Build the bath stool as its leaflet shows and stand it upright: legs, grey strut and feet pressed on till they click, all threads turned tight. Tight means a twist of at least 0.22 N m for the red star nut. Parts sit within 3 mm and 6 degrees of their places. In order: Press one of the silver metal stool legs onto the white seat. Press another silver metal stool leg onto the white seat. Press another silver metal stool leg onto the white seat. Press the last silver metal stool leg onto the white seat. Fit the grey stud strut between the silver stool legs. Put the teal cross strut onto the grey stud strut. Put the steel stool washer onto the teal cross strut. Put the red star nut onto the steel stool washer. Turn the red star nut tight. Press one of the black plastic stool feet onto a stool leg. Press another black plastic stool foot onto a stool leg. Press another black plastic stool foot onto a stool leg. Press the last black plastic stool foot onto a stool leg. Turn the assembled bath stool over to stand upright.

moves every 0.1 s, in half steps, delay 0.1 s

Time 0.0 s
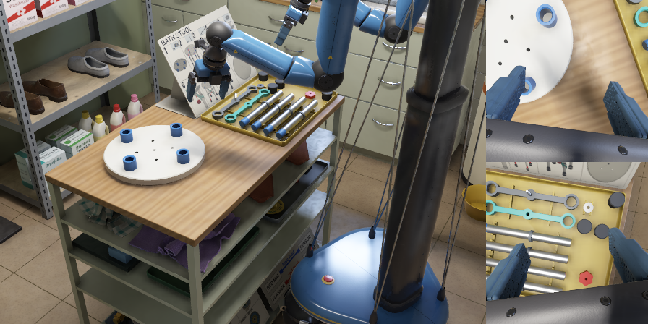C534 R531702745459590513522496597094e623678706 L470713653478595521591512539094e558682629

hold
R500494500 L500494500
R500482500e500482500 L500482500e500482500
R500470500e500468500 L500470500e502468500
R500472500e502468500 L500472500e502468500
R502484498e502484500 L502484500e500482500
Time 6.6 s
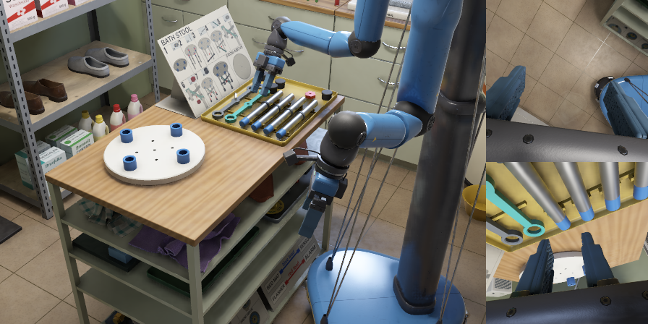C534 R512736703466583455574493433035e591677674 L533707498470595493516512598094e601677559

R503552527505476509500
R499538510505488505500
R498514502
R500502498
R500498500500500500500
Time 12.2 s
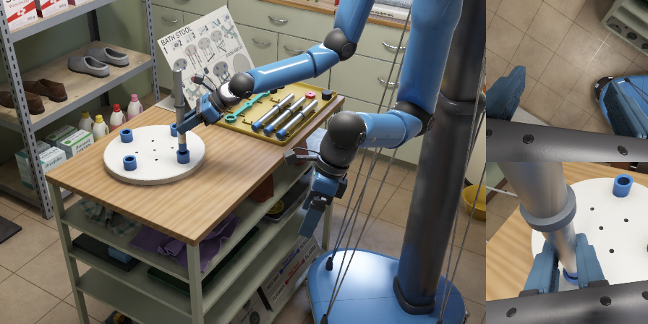C534 R450727630419558494493500600024e571673661 L533707498470595493516512598094e601677559

R502530500
R500532500
R500530500
R500528502
R500524500
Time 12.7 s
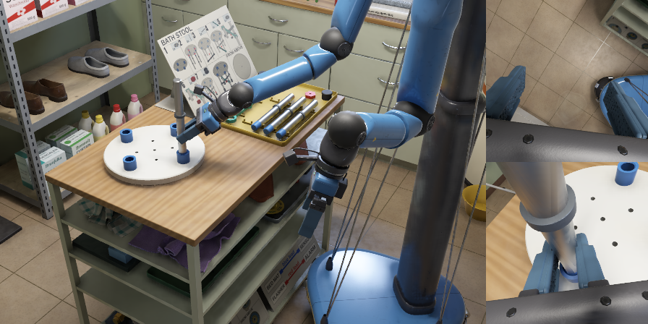C534 R450735630419558494493500600024e568672660 L533707498470595493516512598094e601677559

R504528502
R502530502
R502528502
hold
hold
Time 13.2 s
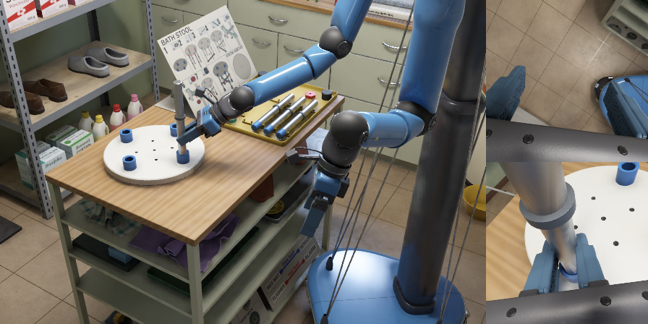C534 R450736630417556494493500600024e566671659 L534707498470595493516512598094e601677559

R502512502
R504500502
R510496501
R523496497
R539496493
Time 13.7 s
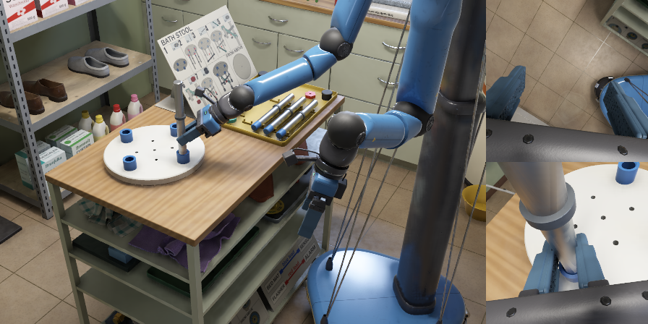C534 R451736630418557494493500600024e569672660 L533708498470595493516512598094e601677559

R553496492
R560496489
R560494487
R556496489
R550498490
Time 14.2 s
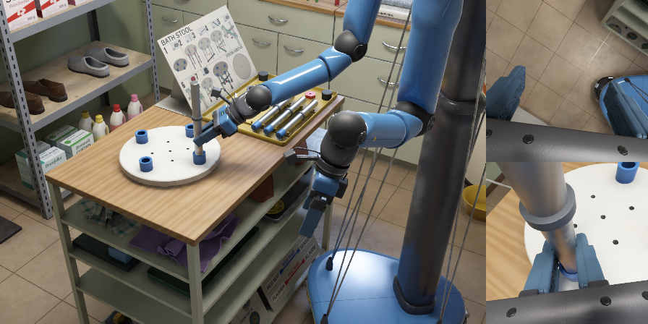C534 R465736628419558494493500600024e581675663 L534707498470595493516512598094e601677559

R539498493
R527496495
R512496497
R504498499
hold
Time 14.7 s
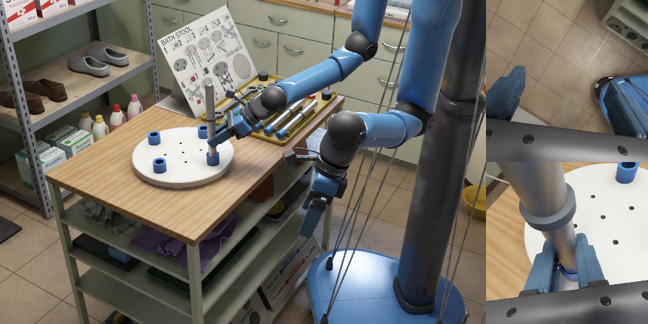C534 R473736626419558494493500600024e588676666 L533707498470595493516512598094e601677559

hold
R500498500500500500511
hold
hold
hold
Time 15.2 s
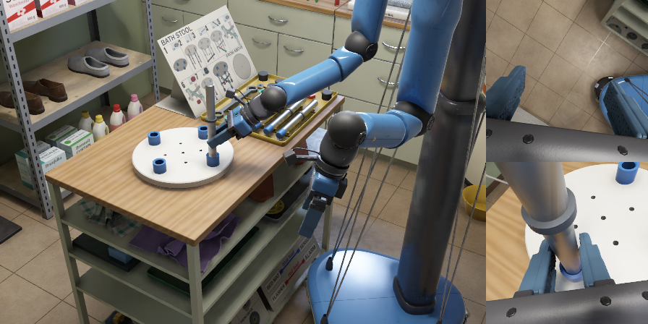C534 R473735626419558494493500600035e588676666 L533707498470595493516512598094e601677559

R506500503
R524486505
R545468512498504498500
R557466531493514493500
R562472552487526488500
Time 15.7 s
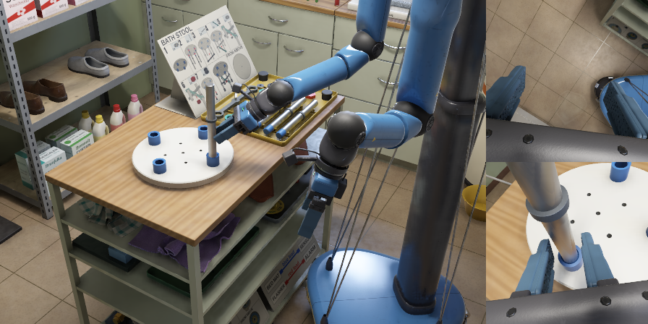C534 R480731628419559496496501600035e593677669 L533707498470595493516512598094e601677559

R559486576482538484500
R557500594476548479500
R554510603473554475500
R553514607469558472500
R554514605467558472500
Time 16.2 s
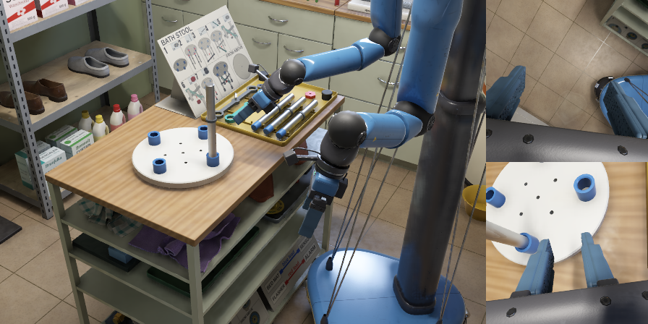C534 R496729651434574512538519591035e607676676 L533707498470595493516512598094e601677559

R556514604467556472500
R556514602465554474500
R556512600463554473500
R555512597461554473500
R553512595461554475500
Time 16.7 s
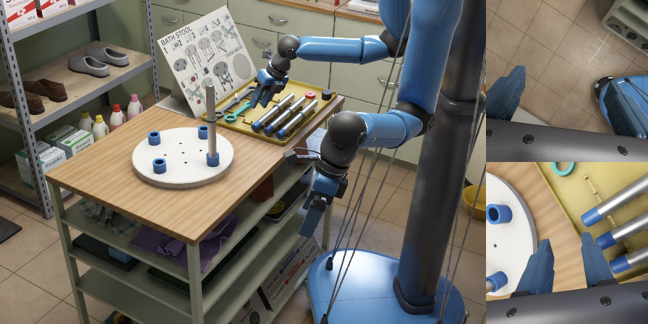C534 R512733679462592509582528550035e614675671 L533707498470595493516512598094e601677559

R551510595459554477500
R551510593456552479500
R551510591454552482500
R549508591454552484500
R547508592453552486500
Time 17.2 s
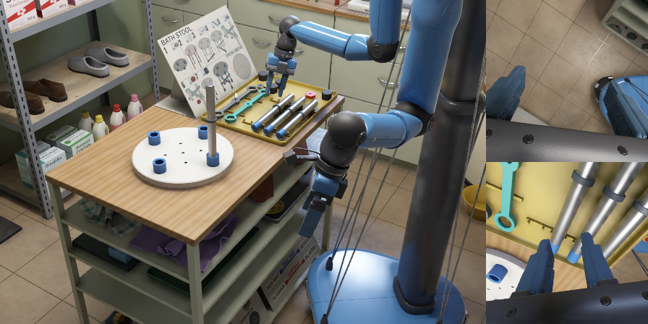C534 R526735703479596482598520494035e604676665 L533707498470595493516512598094e601677559

R543508590453550488500
R537514577457544493500
R529522562466538496500
R517534538478526497500
R508542519488514499500
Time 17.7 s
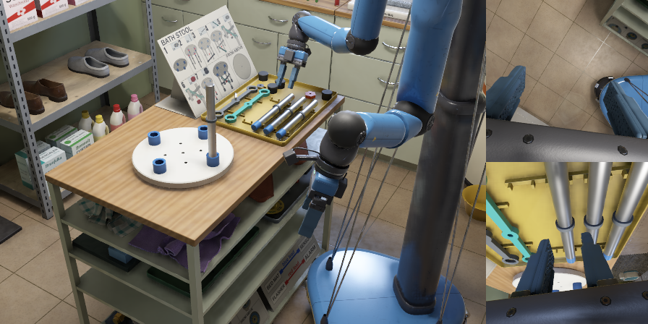C534 R535740723472585456587503450035e590676679 L533707498470595493516512598094e601677559

R501528506494506497500
R500508502
hold
hold
R497514496502502500500
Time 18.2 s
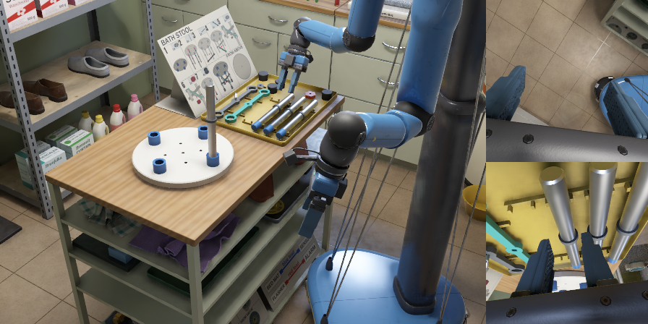C534 R536745725471584454585500447035e589676683 L533707498470595493516512598094e601677559

R493530491
R493538489
R491540489502500502500
R491538489
R495534491500500500500
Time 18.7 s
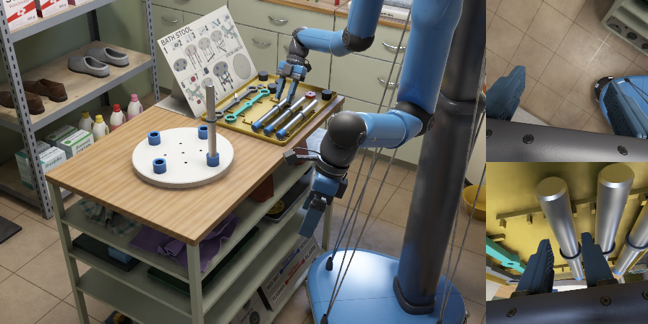C534 R534754722470584455584501446035e588676683 L533707498470595493516512598094e601677559

R497524494
R497514496500500500465
R498506498
hold
hold
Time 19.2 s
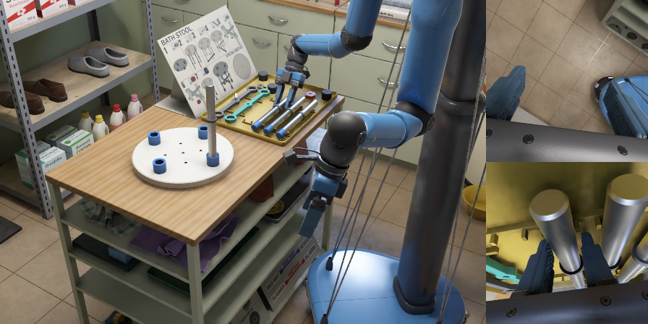C534 R533759721470584454584501446035e587675685 L533707498470595493516512598094e601677559

hold
hold
R498496500
R490474497506494501500
R477452489512488503500
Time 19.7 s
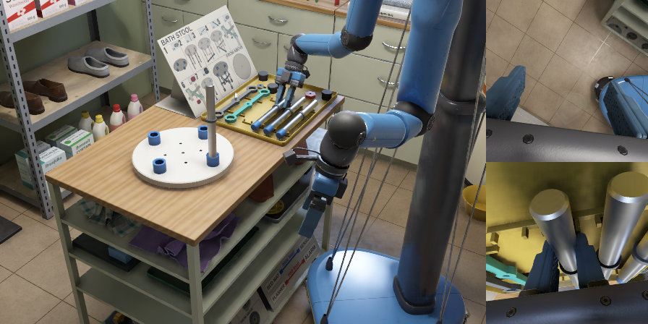C534 R533758721471584455585501447024e587675685 L533707498470595493516512598094e601677559

R456440479519478506500
R439438470527470507500
R424442462533464510500
R415444457537460513500
R409444453536458515500
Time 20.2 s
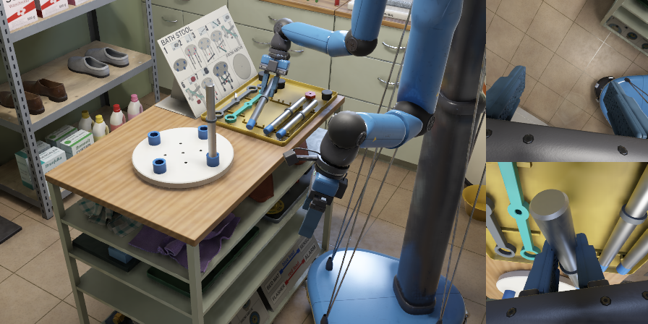C534 R517742713475592471595517474024e589676677 L533707498470595493516512598094e601677559

R409444451536458517500
R410444447536458517500
R410444443536460519500
R411444439536460519500
R411446437534460518500
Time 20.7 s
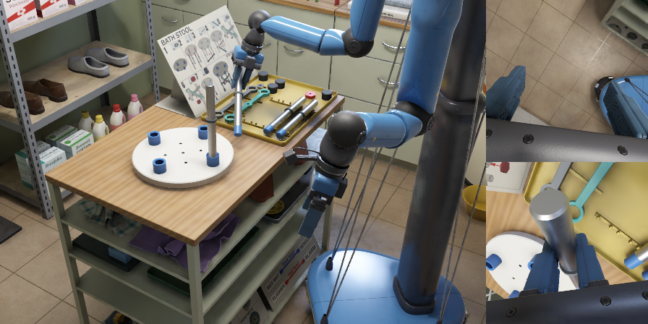C534 R492726699468595494592532522024e586676674 L533707498470595493516512598094e601677559

R411446435534460520500
R411448435536462521500
R412450433536462523500
R410450430536460523500
R410452432536460523500
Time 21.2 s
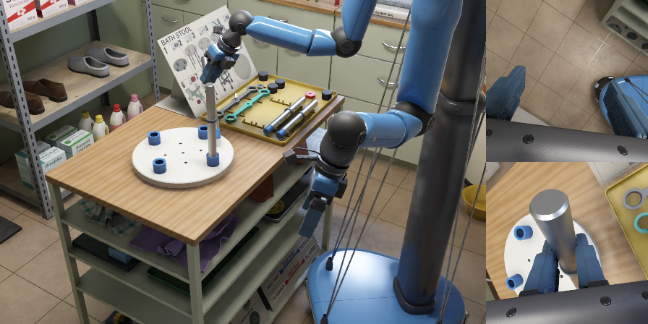C534 R467712680450586511569532565024e576675672 L533707498470595493516512598094e601677559

R407452434536460523500
R405452436537458525500
R404452442537458527500
R405456452535460524500
R410464461532464522500
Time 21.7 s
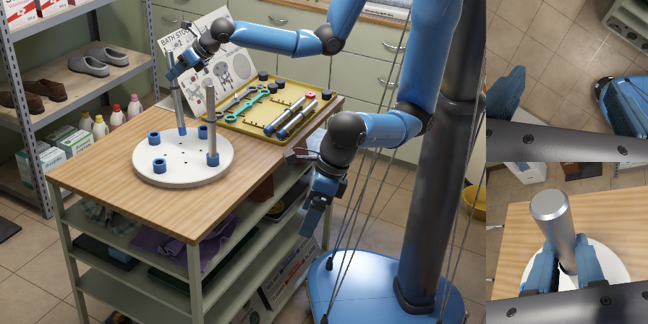C534 R440699662427567514531515594024e563671666 L533707498470595493516512598094e601677559

R425480471524470519500
R446496483518478516500
R472502495509488509500
R494502503
R501502506500500500500
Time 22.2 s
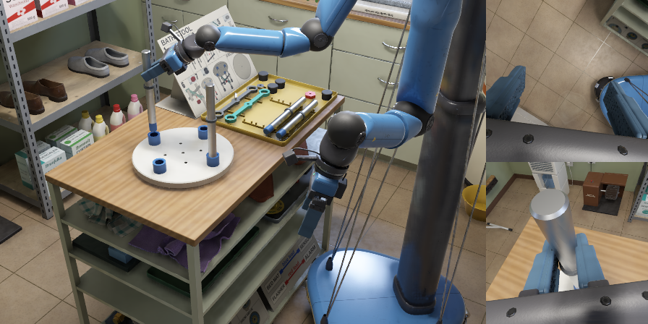C534 R425695656416554508510500600024e553666664 L533707498470595493516512598094e601677559

hold
hold
R500504502
R500510502
R501514504
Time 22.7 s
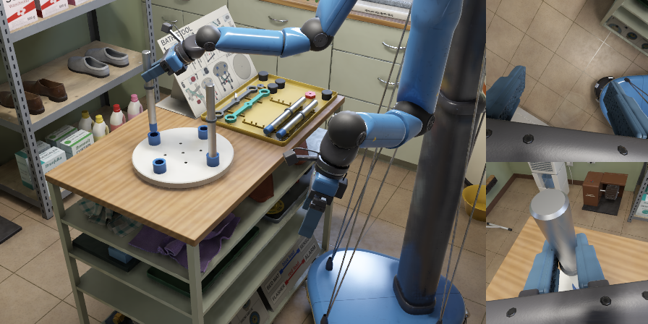C534 R425696657416554508510500600024e553666664 L533707498470595493516512598094e601677559

R502518502
R502524500
R502528500
R502532500
R500534502
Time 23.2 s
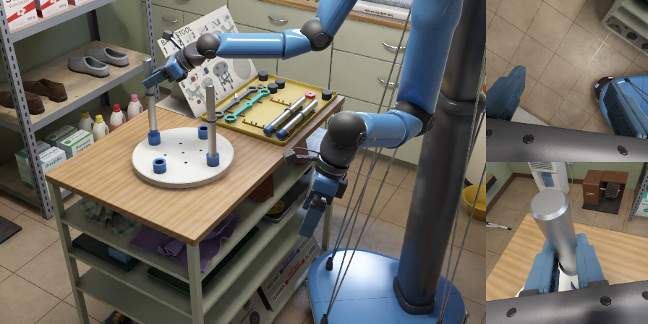C534 R425703657416554508510500600024e553666664 L533707498470595493516512598094e601677559

R500530500
R502526500
R502522500
R502528500
R502528502
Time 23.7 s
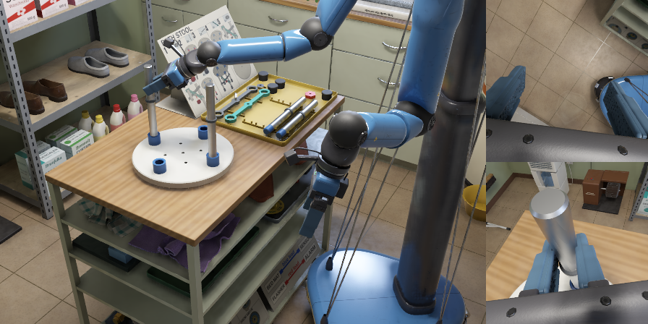C534 R425708657416553508510500600024e552666664 L534707498470595493516512598094e601677559

hold
hold
hold
R504512502
R502498502500500496511
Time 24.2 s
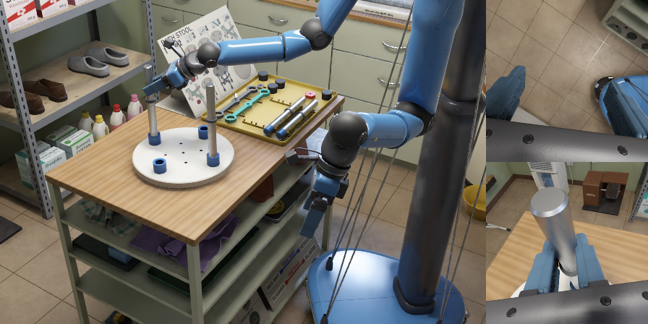C534 R425708657415552508510500600024e552666664 L534707498470595493516512598094e601677559

R502496502
hold
hold
R506494499
R526482499498502498500
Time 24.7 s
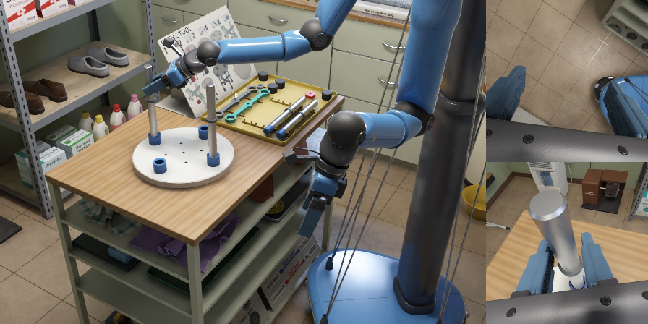C534 R425707657416554509510500600035e553666664 L533707498470595493516512598094e601677559

R552472502497506496500
R575474515491514491500
R589486529484522486500
R599508544476534481500
R606526559471544476500
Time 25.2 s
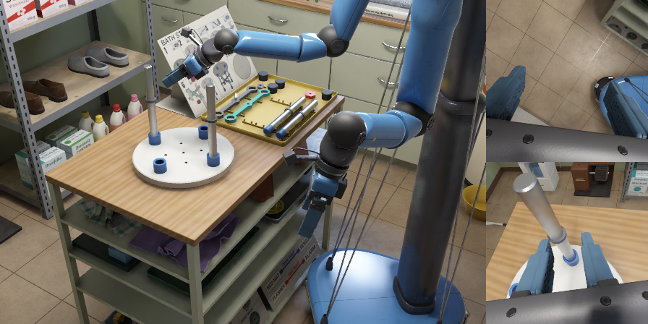C534 R443702661423562514523508597035e566672666 L533707498470595493516512598094e601677559

R609536568465548474500
R609540568463548473500
R609542566463550473500
R611542564461550473500
R611540564459550475500
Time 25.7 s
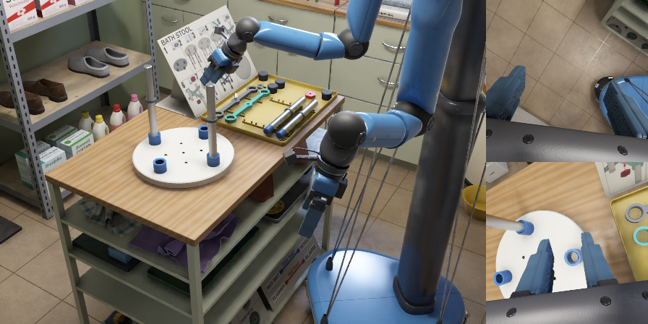C534 R473713679448583518566526570035e582676670 L533707498470595493516512598094e601677559

R611538564459550477500
R609538562458550479500
R610538560458550479500
R610538558458548481500
R608536558456548482500
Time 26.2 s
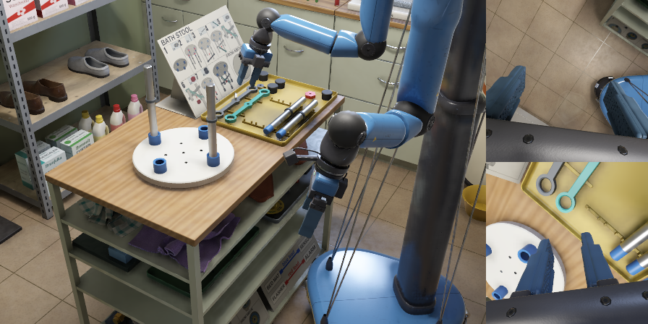C534 R503723696471596500594528521035e595677670 L533707498470595493516512598094e601677559

R606534559456548484500
R604534559455546486500
R604534557453546488500
R600534557455544488500
R586538551459540491500
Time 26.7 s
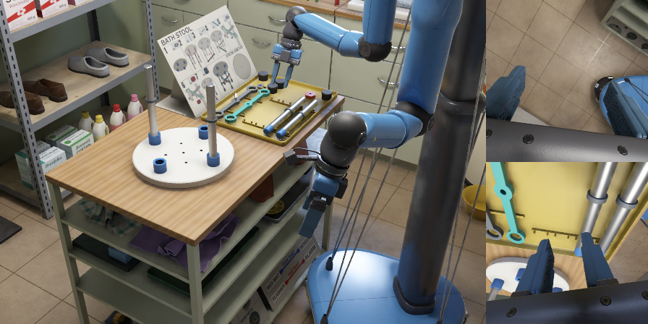C534 R532732711476592469594514469035e598677667 L533707498470595493516512598094e601677559

R572542541466532494500
R547550524476522495500
R525552509486514496500
R510534503
hold
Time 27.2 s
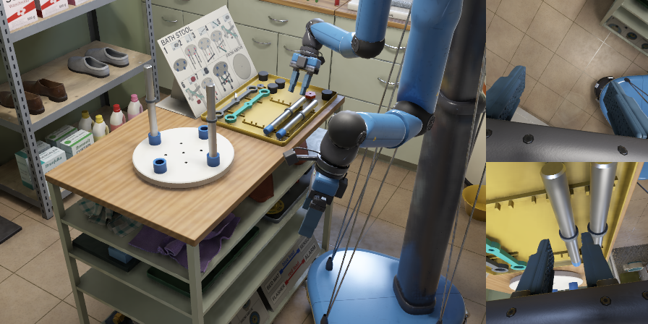C534 R546744718470583454585500447035e594677673 L533707498470595493516512598094e601677559

R502500500
hold
R500502500
R498514498
R495528493
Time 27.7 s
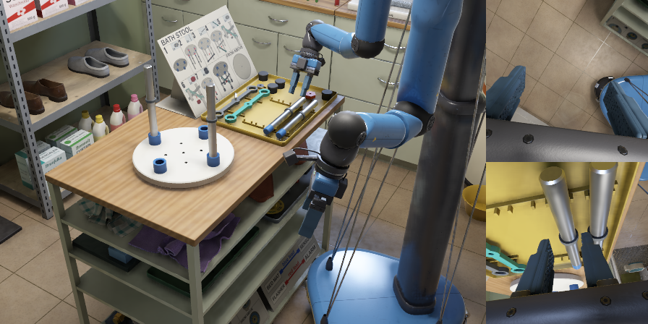C534 R546745718471584454585500447035e594677674 L533707498470595493516512598094e601677559

R493536489
R493540489
R493538489
R493532491
R495524493
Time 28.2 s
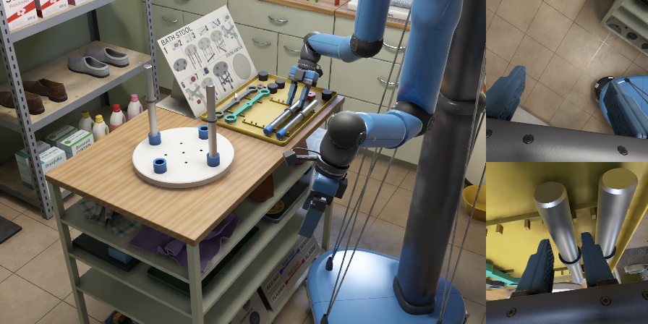C534 R544755715471584454585500447035e593677675 L533707498470595493516512598094e601677559

R499514496500500500465
R500506498
R500502500
hold
hold
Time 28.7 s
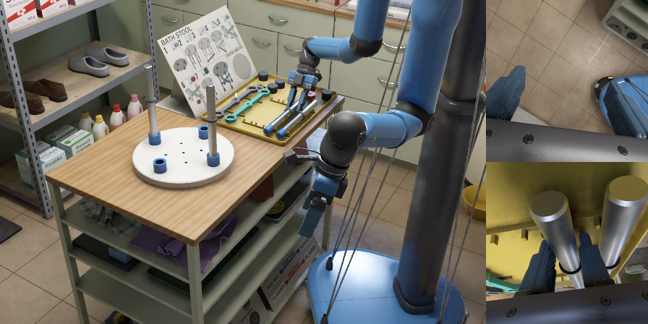C534 R544758715471584454585500447025e593677676 L533707498470595493516512598094e601677559

hold
R498496498
R489474493504496500500
R476450485508492503500
R457436471513486506500
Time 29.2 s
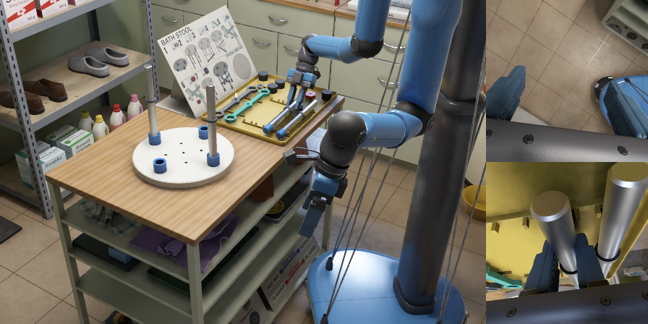C534 R542755714472585456586502448024e593677674 L533707498470595493516512598094e601677559

R439432454519478506500
R424438442526472505500
R413444437530470506500
R409448434532470502500
R410450432534468498500
